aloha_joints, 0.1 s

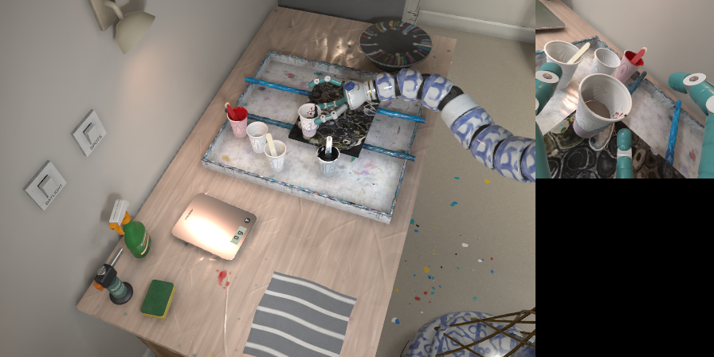R joints 43 5 -2 21 63 -22 18, 794 -414 185, 90 32 -30, 34 -94 0, 103, tips 0 -77 147, 50 29 147, -38 21 147. Torso joints 723. Camera 507 537 1164, 27 -52 -81, -92 -38 -6
[0.749, 0.080, -0.034, 0.371, 1.095, -0.390, 0.311, 0.73, 0.000, -0.077, 0.147, 0.050, 0.029, 0.147, -0.038, 0.021, 0.147, 0.723]

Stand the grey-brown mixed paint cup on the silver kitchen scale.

[0.749, 0.091, -0.046, 0.326, 1.130, -0.365, 0.170, 0.72, 0.000, -0.077, 0.147, 0.051, 0.029, 0.147, -0.038, 0.021, 0.147, 0.723]
